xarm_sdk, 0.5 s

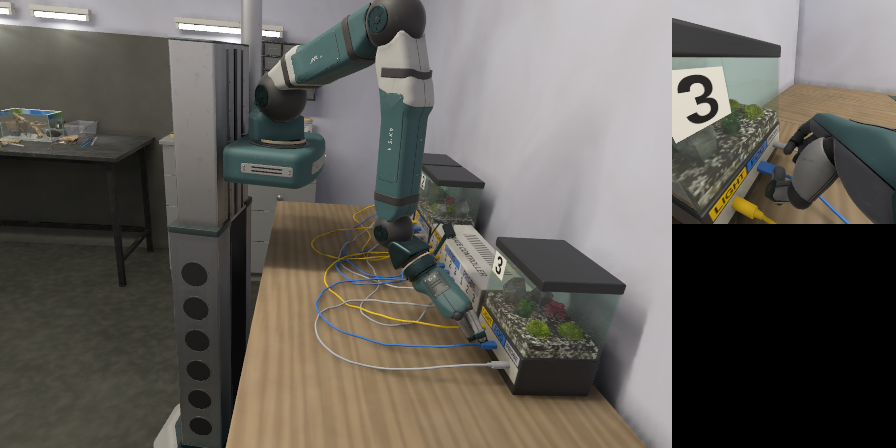R 496 -325 58, 64 7 -77, 19 -98 7, 12, tips 18 28 107, 17 66 108, 6 43 73. Base. Camera 284 -1005 491, -7 93 -35, 99 11 8
arm.set_servo_cartesian([495.8, -324.6, 57.8, 175.1, -39.6, 14.2])
arm.set_gripper_position(104)
arm.move_thumb(17.7, 27.9, 106.6)
arm.move_index(17.3, 66.3, 107.9)
arm.move_middle(6.3, 43.1, 72.9)
base.move(0.0, 0.0, 0.0)

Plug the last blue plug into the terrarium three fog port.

arm.set_servo_cartesian([456.9, -290.2, 73.9, 188.2, -19.6, 18.7])
arm.set_gripper_position(102)
arm.move_thumb(17.7, 28.1, 106.6)
arm.move_index(17.1, 66.0, 107.8)
arm.move_middle(6.3, 43.4, 73.9)
base.move(0.1, 0.0, 0.0)
